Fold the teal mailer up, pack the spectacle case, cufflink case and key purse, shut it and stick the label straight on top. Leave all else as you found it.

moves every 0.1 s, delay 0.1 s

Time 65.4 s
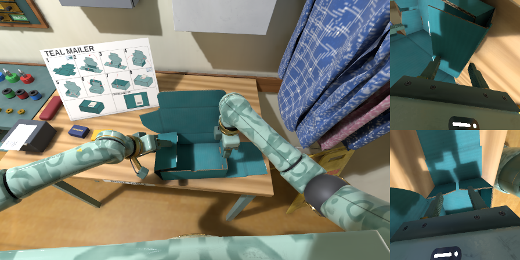C555 R529647336500600502506502400059e575604280 L476647336546577545415553497066e393590269

L508516501499500515500e521508514
L503516501498500519500
L501515501499500520500
L499514501499499520500
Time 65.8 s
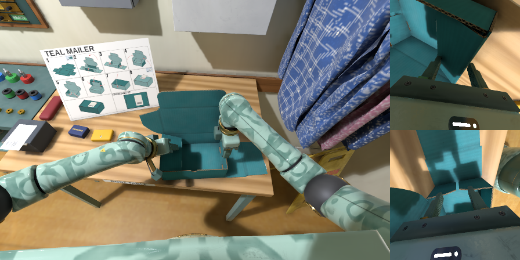C555 R529647336500600502506502400059e575604280 L478654336527586544405531496063e402593274

L497514501499499519489
L495514501499500519500
L493514501499500519490
L492511500499500517484
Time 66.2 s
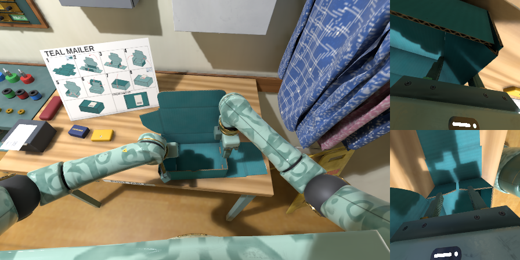C555 R529647336500600502506502400059e575604280 L476660336502590543400504496043e412596278

L492506500499500513479
L492501500500500506500e502498504
L496499500500500499490
L496497501500499496490
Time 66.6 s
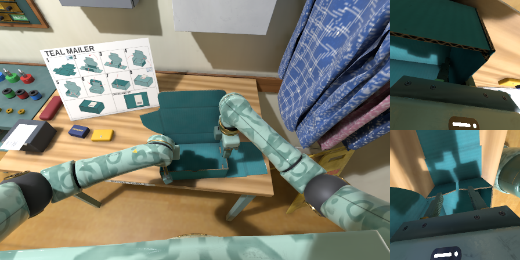C555 R529647336500600502507502400059e575604280 L474661336493590543400494496021e415597279

L499497501500499495490
L499498501500500497491
L500499501500500499494
L500499501500500500494
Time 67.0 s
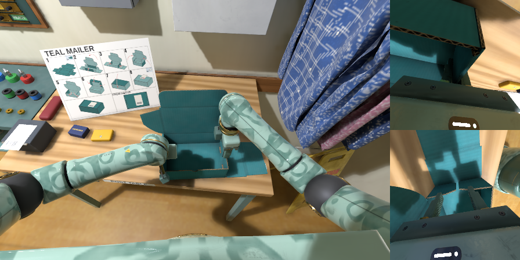C555 R529647336500600502507502400059e575604280 L473660336499591543400501496011e411595278

L500500501500500500495
L501500501500500500495
L501500501500500500495
L501499501
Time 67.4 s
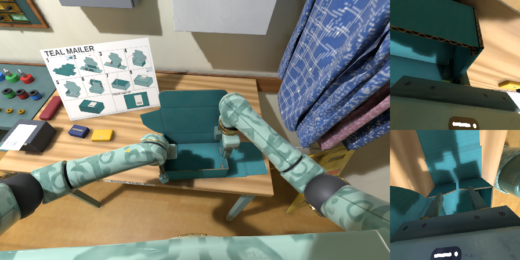C555 R529647336500600502506502400059e575604280 L473660336498591542400500496009e411595279

L501501501500500499507
L501507501
L500511500500500500507
L500511500
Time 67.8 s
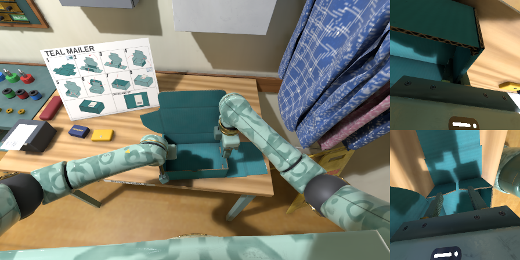C555 R529647336500600502506502400059e575604280 L473661336499590543400501496010e411596278

L500513500
L501514500
L501514500
L501516500
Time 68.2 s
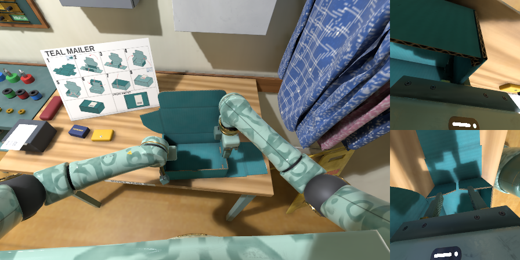C555 R529647336500600502506502400059e575604281 L473663336499591542400501496010e412596278

L501516500
L500515501
L500514501502500500507
hold
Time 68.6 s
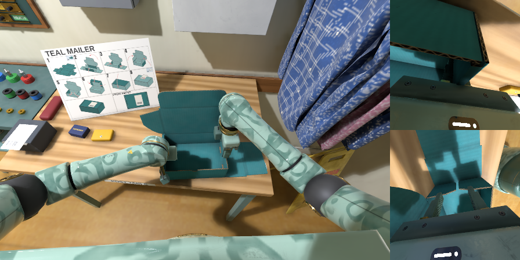C555 R529647336500600502506502400059e575604281 L473664336499591541400500496010e412597279

hold
hold
hold
hold
hold
hold
hold
hold
hold
hold
hold
hold
hold
R500507499
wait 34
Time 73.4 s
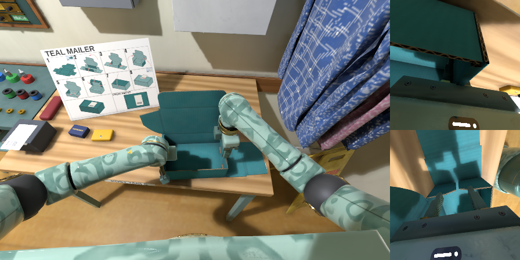C555 R529647336500600502507502400059e575604281 L473664336499591541400501496010e412597279

R506492499500507501500 L500506501502500500490
R510479500502515503500 L500500501
R510478503505523504500 L500499501
R507488503507529505500 L497499501
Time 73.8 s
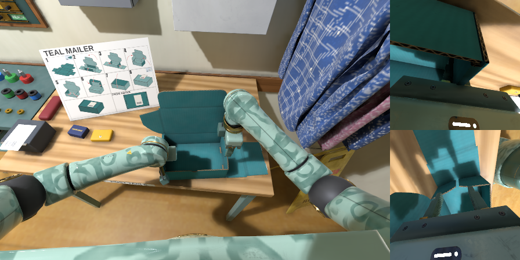C555 R532641335498600504493504400060e577604279 L473664335499591541400501496009e412596277

R506494503508532505500e503508484 L485500500
R506496505509532505500 L471500502
R506497505509532505500 L464500503e474488495
R507497504509531505500 L463501502
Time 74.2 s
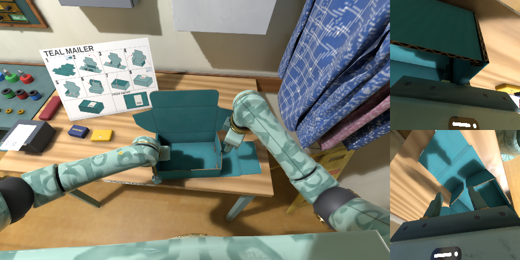C555 R535639338495598519444513418060e579607272 L464664336499591542400501496009e405594275

R508498504509531506500 L464501502
R509498505508532506506 L464500502
R513500507507531508500 L464500502
R518501509507530510500 L466501502
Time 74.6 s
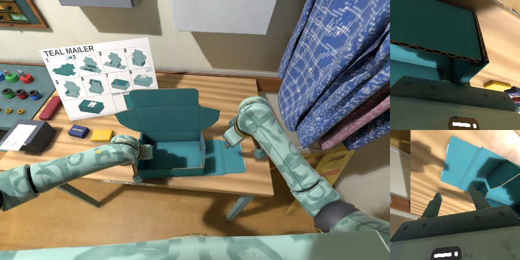C555 R539638340498595532412513454066e579610266 L449664337499591542400501496009e395589272

R522505509507530511500 L478501502500500499500
R523509509507529511500 L491500501501500497500
R527522507505521508500 L499500500501500495500
R530536505503512505500 L500500500501500495500
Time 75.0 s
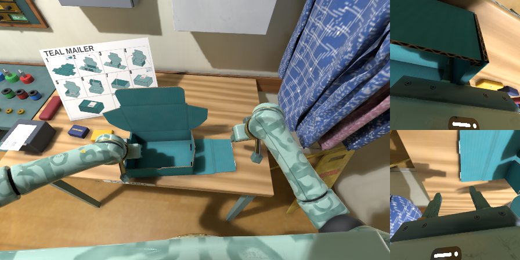C555 R549642344498591541400501492066e582612259 L443664338503591542400505495009e390586269

R521552502 L500500500501500495500
R507558500 L500500500501500495500
R490540498
R481512498
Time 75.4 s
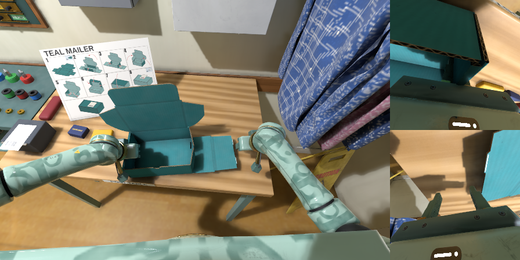C555 R554661345498591542400500497066e585612255 L442663338508590543401511495009e389586268

R483493499
R486485499
R481477498 L505501500500501501500
R474471498 L506502500500501503500
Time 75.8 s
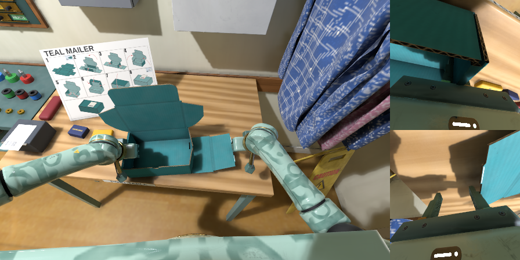C555 R549658344498591542400500496065e581613256 L441664338505591542400508495009e389586268

R469472499 L506503500501501504500
R467477499500499501500 L505503500502501504500
R464483498500500507500
R462487498499500514500
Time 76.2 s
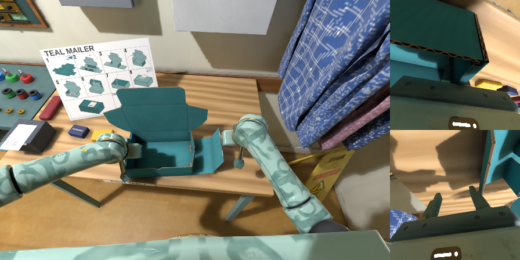C555 R537648344496591542400498496066e573614258 L442664338499591541400501496009e392587270

R465490499499500519500
R469490499499500520500
R469491498499499520500
R469493498499499518500
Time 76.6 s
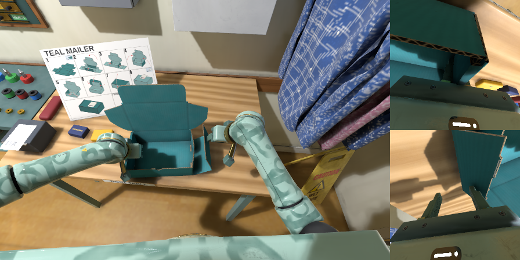C555 R522643343473587541404472496066e567615257 L442664338499591540400501496009e392587271

R479496499500500511500
hold
hold
hold
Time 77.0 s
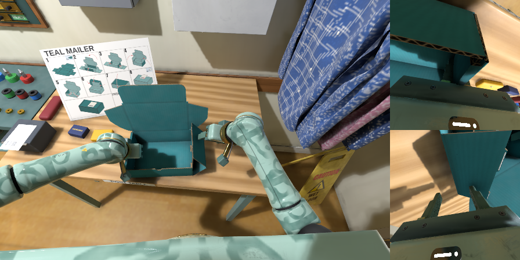C555 R515642343461582541409459496066e566615256 L443664338499591540400501496009e392587271

R484501497499501508500
R468502495499503514500
R462505495500503511500
R464507497
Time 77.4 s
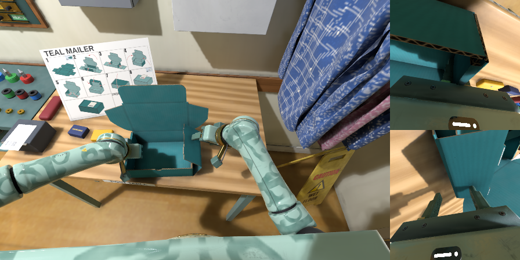C555 R507642342452577542415448499066e563616255 L443664338500591541400501497009e392587270

R468509498
R473512499500499498497
R482514499500499492500
R491515500500499485500
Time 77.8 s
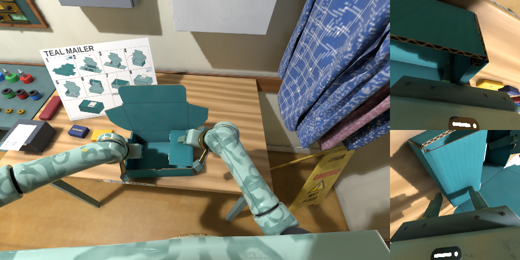C555 R494647341454579542413450499064e554615255 L443664338499591540400501497009e392587271

R497515500501500481500
R498516500501500480497e489495513
R500516500500500481500e496494518
R502515501500500482490e496494519
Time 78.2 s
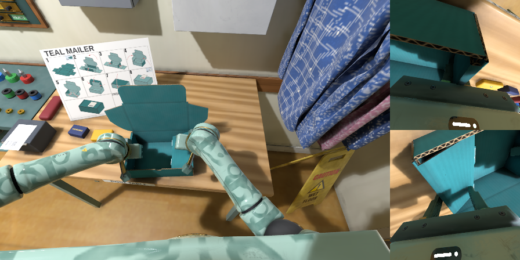C555 R493653341478588543403476499061e549613260 L443664338499591540400501496009e392587271

R506515501500500481500e492494515
R506515500500499482490e491494513
R508512501500499484485e493494512
R508507501500500487479e497495511
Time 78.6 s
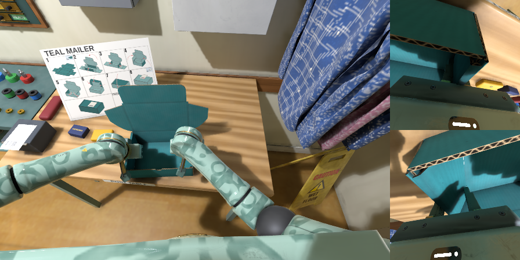C555 R496658341499590543400500498038e546611265 L443664338499591540400501496009e392587271

R507502501500500495500e503498505
R506501500500500500490e507501500
R505499500500501503490
R504498500499501503490
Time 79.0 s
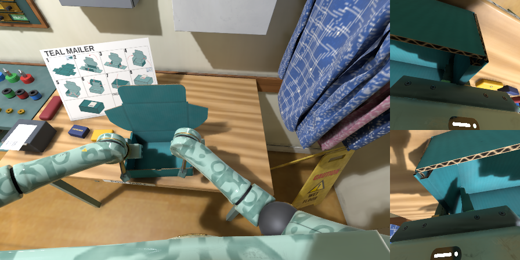C555 R498658341500590543400501498022e549611266 L443664338500591541400501497009e392587271

R502498501499501501490
R500499501500500499490 L501503501502499501500
R500500501500500499491
R499500500500500499492
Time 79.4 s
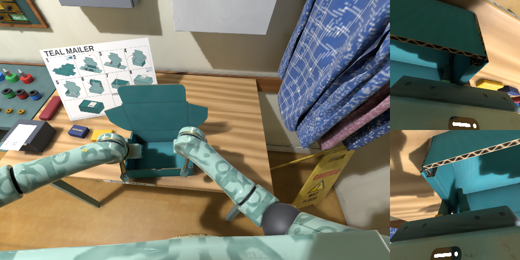C555 R498658342498590543400499498015e550611266 L443664338499591540400501496009e392587271

R499499500500501499493
R498499499500501499494
R498499500500500499521
hold
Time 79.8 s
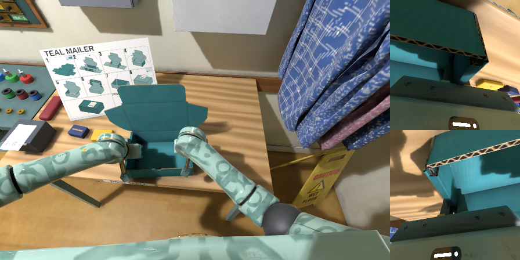C555 R499658342498590543400499498014e550611266 L443664338499591540400501496009e392587271

R500500500
R501500500500501499500
R500501500
R499503500500500496500
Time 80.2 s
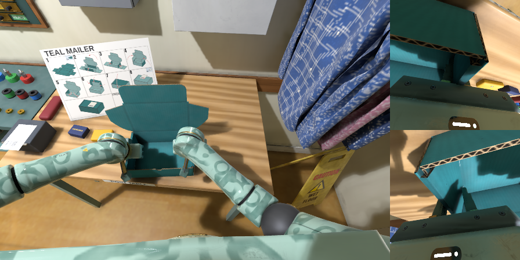C555 R498658342499590543400500499033e549611266 L443664338499591540400501496009e392587271

R498505500500500494500
R499507500500500493500
R500507500500500494500
R501504500500500496500
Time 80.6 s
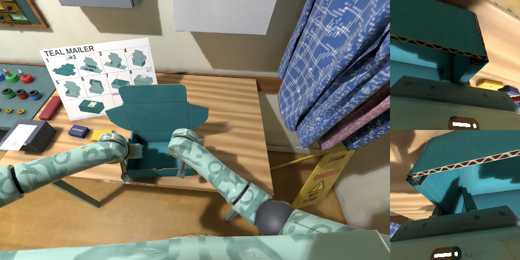C555 R498660342506590543400508499034e546610267 L443664338499591540400501496009e392587271

hold
hold
R499500500500500500490
R499500500500500500490
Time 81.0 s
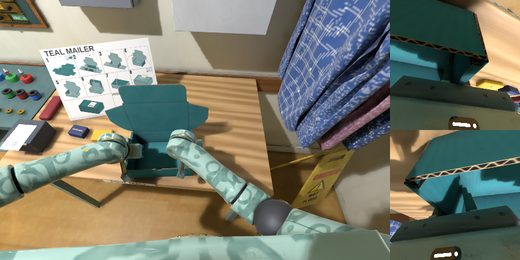C555 R498661342509590543401510498029e545610268 L443664338499591540400501496009e392587271

R497500500500500500490
R497500500500501499490
R497501499500501499490
R496501499500501499490
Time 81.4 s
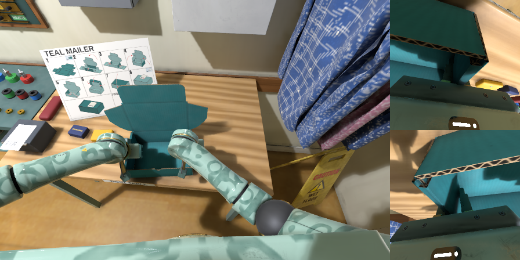C555 R499661342507590543400509498020e546610268 L442664338499591540400501496009e392587271

R496501499500501498490
R495501499500501498492
R495501499500501498492
R495501499500501498493
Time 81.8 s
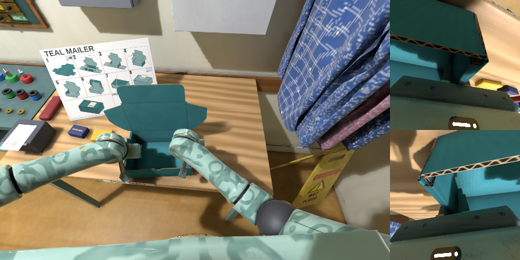C555 R499661342506590543400508498013e546610268 L442664338499592540400501496009e391587271

R495501499500501497493
R495501499500501497494
R496501499500502498500
R497501499500502503500
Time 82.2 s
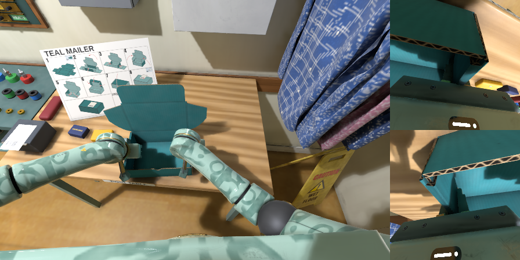C555 R499661342505590543400506497012e547610267 L442664338499591540400501496009e391587271

R498500499500501506500
R499500499500501504495
R499500499500501500495
R499500500500501499495
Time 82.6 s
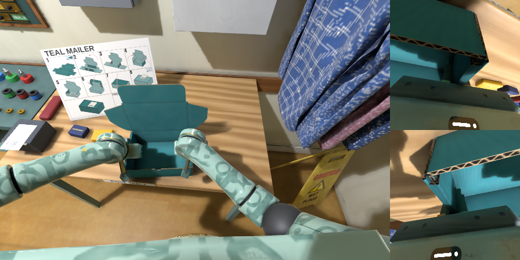C555 R499661342498591542400499498009e550611266 L442664338499591540400501497009e392587271

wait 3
L503503500
hold
hold
R499501500500501500507 L501498500502499500507
R500502501 L500496501
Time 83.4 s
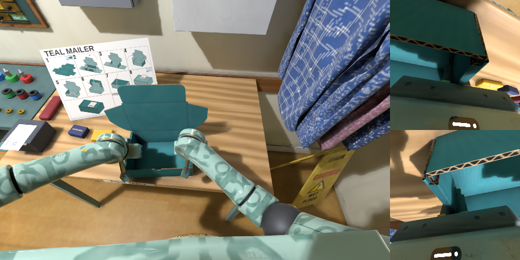C555 R499661342499591542400499498009e550611266 L442664338499591541400501496010e392587270

R500505501 L500498502
R501508501 L500502501e501499502
R501510500 L501506501
R501512500500501499507 L501508501
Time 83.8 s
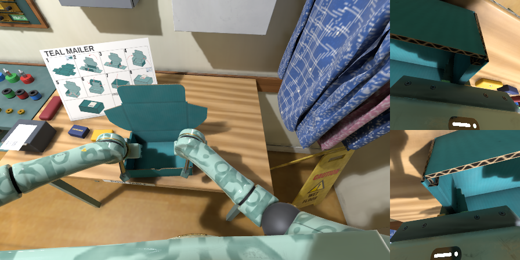C555 R499662342499591542400499498010e550611267 L442664338499591541400501496010e392586271

R501513500 L500511500
R500513500 L500513500
R500513500 L500514500
hold
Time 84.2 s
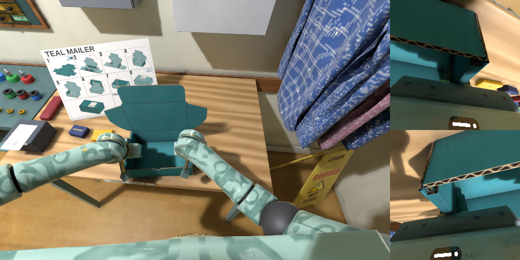C555 R498663343499591541400499498010e549611268 L442664339499591541400501496010e391587272

hold
hold
R500505501502500500490 L500506501502500500490
R500499501502500500521 L500500501502500500521
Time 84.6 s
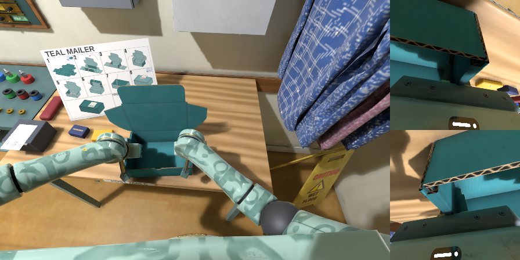C555 R498663342499591541400499498009e549611267 L442664339499591541400501496009e391586272

R500498502 L500499501
hold
hold
R500496500e502500501 L500497499
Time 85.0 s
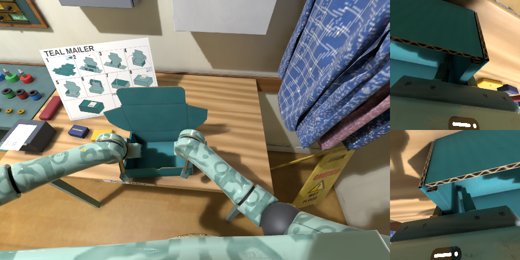C555 R499662342499591542400499498030e549611266 L442663338499591542400501496031e391586271

R500476498e499501498 L500474497
R501453496500501500500e494501494 L498450495
R507443491e492502489 L486442494499498499500
R517448488e498503489 L472454495496498498500
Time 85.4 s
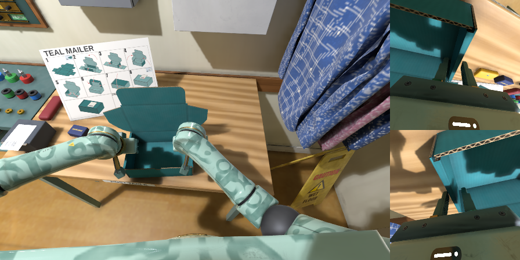C555 R500647340499591542400499499030e548612264 L440647336499591542400502495031e385579269

R534463487499500499500e511506486 L455476503493499498500
R549478488498499499500e522508483 L443498511492501499500
R557486488e527509481 L439512516492502498500
R559487487498500500500e527508480 L442518520494501496540
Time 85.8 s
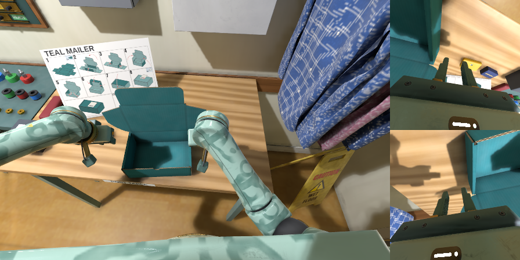C555 R517635334498591541400500497030e555615257 L419644340502595532400504496031e377570265

R560488487498500500500e526506481 L452522534499501500540
R559488487498499500500e525503482 L465523544504501506540
R560488487498499499500e524502484 L483516532504501506540
R560487487498500499500e523501486 L495505512
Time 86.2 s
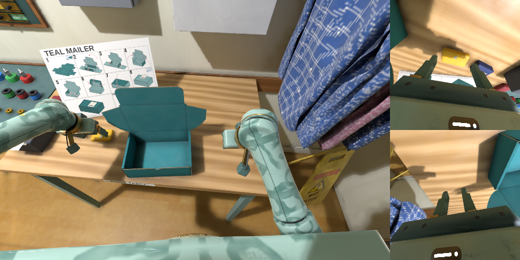C555 R538630329497592540400499496030e564616251 L404652354501594533400502497095e381572270

R559487486498500500500
R556488487
R536493492499499499500
R514497497
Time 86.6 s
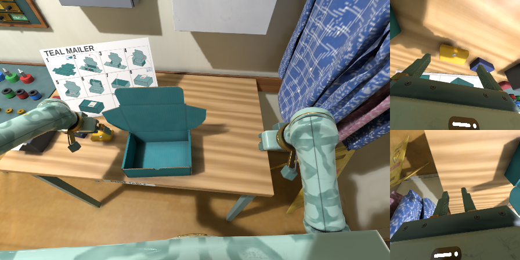C555 R562625324497592538400499495030e574616245 L403652355499594534400501497110e382573272

hold
hold
hold
hold
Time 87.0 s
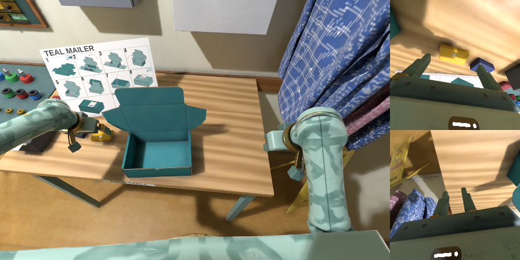C555 R563625324498593538400500495030e574616245 L403652355499594534400501497110e382573272

R501500500
R501500499 L501499499
hold
hold
hold
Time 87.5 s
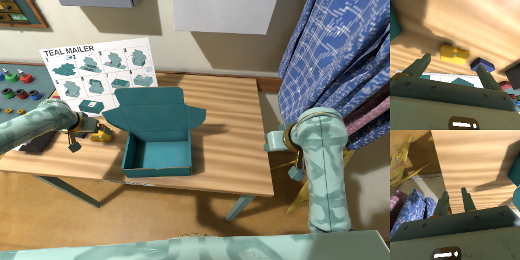C555 R563625324498593538400500495030e574616245 L404652355499594534400501497110e382573271

L500516509
L501531517500501500500
L502533517
L501525512
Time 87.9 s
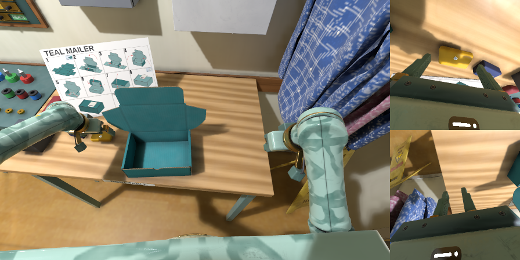C555 R563625324498593538400500495030e574616244 L404662360500594534400501498110e390578276

L501514505
hold
L500500500
L500500500500500500469
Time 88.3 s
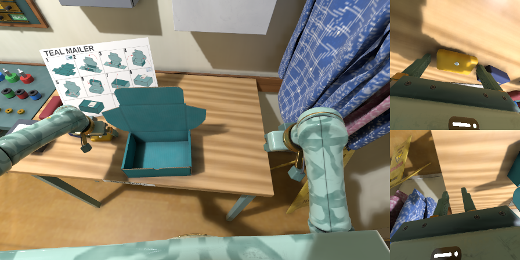C555 R563625324498593538400500495030e574616245 L404665361500594534400501498110e393580278

hold
L500499500
hold
L500495500
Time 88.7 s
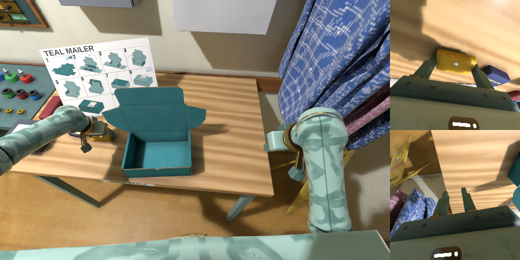C555 R563625324498593538400500495030e574616245 L404665361500594534400501498082e393580278

L500478500
L500462500
L500468499
L500486499
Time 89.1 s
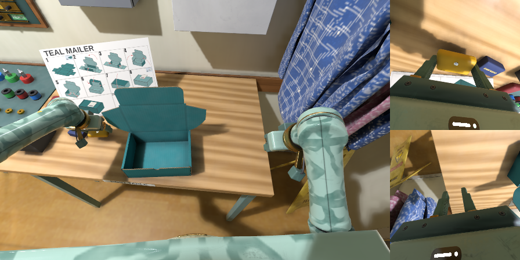C555 R563625324498593538400500495030e574616245 L404654361500594534400501498081e388576277

L500498500500500500500
hold
L501498496500500499500
L504487478497502492500
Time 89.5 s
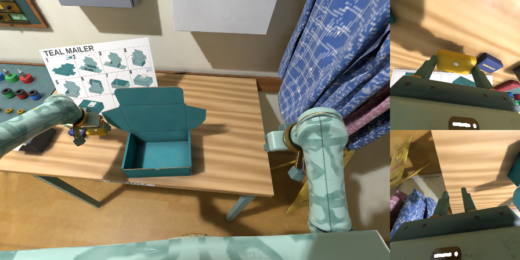C555 R563625324498593538400500495030e574616244 L404654361500594534400501498081e387575276

L508475459495503486500
L519472452493503488500
L532477454492503494500
L544481463492503500500e493488496
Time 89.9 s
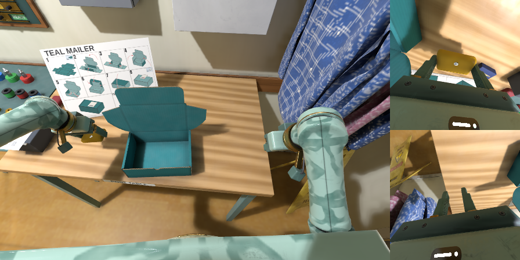C555 R563625324498593538400500495030e575616245 L412644344515595526401515501081e377569266

L551483473495504503500
L554483485499505505500
L556483494502505506500
L556488507505502506500
